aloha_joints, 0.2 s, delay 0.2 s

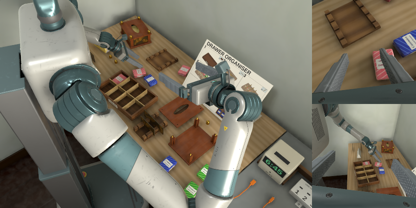R joints 38 45 -7 128 -51 84 -22, 387 -153 581, -22 91 -34, 97 19 -14, 128. L joints -35 53 -2 111 21 -29 31, 413 488 58, 67 -5 -74, -6 -100 0, 71. Torso joints 937. Base. Camera 109 -726 1205, 20 59 -78, 95 -32 0
[-0.612, 0.918, -0.034, 1.943, 0.366, -0.504, 0.545, 0.55, 0.665, 0.789, -0.116, 2.232, -0.894, 1.463, -0.381, 1.00, 0.937, 0.000, 0.000, 0.000]

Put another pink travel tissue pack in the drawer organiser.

[-0.463, 1.005, -0.178, 2.059, 0.505, -0.872, 0.573, 0.55, 0.666, 0.789, -0.116, 2.232, -0.893, 1.463, -0.380, 1.00, 0.937, 0.000, 0.000, 0.000]
